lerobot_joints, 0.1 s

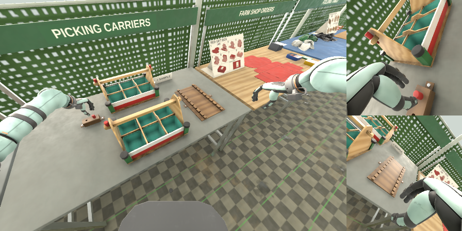R joints 101 99 -99 110 109 -47 25, 500 -357 243, 0 0 -100, 94 34 0, 35, tips 13 16 104, 18 63 105, 4 63 106. L joints 45 64 -34 66 87 -60 21, 602 472 83, -2 -3 -100, -100 0 2, 30, tips 13 -18 105, 17 -60 105, 3 -61 106. Torso joints 254. Base. Head 0 42. Camera 136 0 578, 66 0 -75, 0 -100 0
{"right_j1.pos": 101.2, "right_j2.pos": 98.6, "right_j3.pos": -99.1, "right_j4.pos": 110.1, "right_j5.pos": 108.6, "right_j6.pos": -47.4, "right_j7.pos": 25.1, "right_grip.pos": 43, "right_thumb_x.pos": 12.6, "right_thumb_y.pos": 15.9, "right_thumb_z.pos": 104.1, "right_index_x.pos": 17.8, "right_index_y.pos": 63.1, "right_index_z.pos": 105.1, "right_middle_x.pos": 3.5, "right_middle_y.pos": 63.1, "right_middle_z.pos": 105.7, "left_j1.pos": 44.7, "left_j2.pos": 64.4, "left_j3.pos": -33.5, "left_j4.pos": 66.1, "left_j5.pos": 86.9, "left_j6.pos": -59.5, "left_j7.pos": 21.0, "left_grip.pos": 38, "left_thumb_x.pos": 12.6, "left_thumb_y.pos": -17.9, "left_thumb_z.pos": 104.5, "left_index_x.pos": 17.4, "left_index_y.pos": -60.5, "left_index_z.pos": 105.0, "left_middle_x.pos": 3.3, "left_middle_y.pos": -61.1, "left_middle_z.pos": 105.6, "t1.pos": 253.8, "forward.pos": 0.0, "left.pos": 0.0, "turn_left.pos": 0.0, "pan.pos": -0.1, "tilt.pos": 42.0}

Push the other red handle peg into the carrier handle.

{"right_j1.pos": 101.2, "right_j2.pos": 98.5, "right_j3.pos": -99.1, "right_j4.pos": 110.1, "right_j5.pos": 108.6, "right_j6.pos": -47.4, "right_j7.pos": 25.1, "right_grip.pos": 43, "right_thumb_x.pos": 12.4, "right_thumb_y.pos": 15.9, "right_thumb_z.pos": 104.0, "right_index_x.pos": 17.8, "right_index_y.pos": 63.1, "right_index_z.pos": 105.0, "right_middle_x.pos": 3.6, "right_middle_y.pos": 63.2, "right_middle_z.pos": 105.7, "left_j1.pos": 44.2, "left_j2.pos": 63.5, "left_j3.pos": -33.7, "left_j4.pos": 64.9, "left_j5.pos": 86.1, "left_j6.pos": -58.2, "left_j7.pos": 19.3, "left_grip.pos": 37, "left_thumb_x.pos": 13.1, "left_thumb_y.pos": -18.3, "left_thumb_z.pos": 104.3, "left_index_x.pos": 17.4, "left_index_y.pos": -60.5, "left_index_z.pos": 105.0, "left_middle_x.pos": 3.3, "left_middle_y.pos": -61.2, "left_middle_z.pos": 105.5, "t1.pos": 253.8, "forward.pos": -0.1, "left.pos": 0.0, "turn_left.pos": 0.0, "pan.pos": -0.1, "tilt.pos": 42.0}
